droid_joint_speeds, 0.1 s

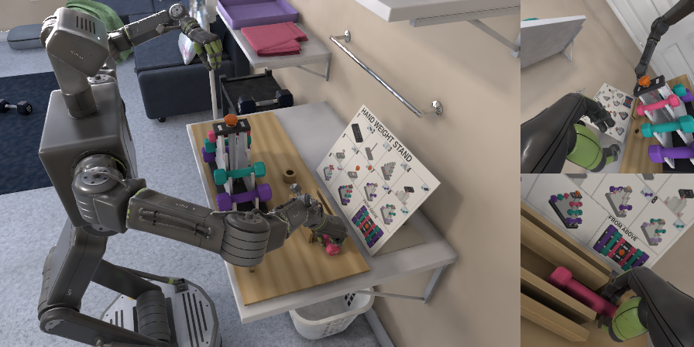R joints 86 38 -116 82 50 -41 72, 606 -220 30, 0 0 -100, 100 -2 0, 15, tips 15 32 124, 24 62 125, 6 63 125, -10 40 61, -20 39 55. L joints 87 92 -70 94 148 -72 -61, 400 376 359, 21 -42 -88, -40 79 -47, 26, tips 14 -26 124, 23 -67 125, 6 -68 125, -10 -41 65, -22 -39 59. Torso joints 455. Base. Camera 194 -867 953, 22 72 -66, 96 -30 -1

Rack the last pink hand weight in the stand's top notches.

[0.02, 0.13, 0.00, -0.02, 0.10, 0.09, -0.18, 1.00, 0.000, 0.000, 0.000, 0.000, 0.000, 0.000, 0.000, 0.000, 0.000, 0.001, -0.001, -0.010, -0.006, 0.002, -0.014, 0.00, 0.00, 0.00, 0.01, 0.00, 0.00, 0.01, 0.73, 0.000, 0.000, 0.000, 0.000, 0.000, 0.000, 0.000, 0.000, 0.000, 0.000, 0.000, 0.000, 0.000, 0.000, 0.000, -0.001, 0.000, 0.000, 0.00]
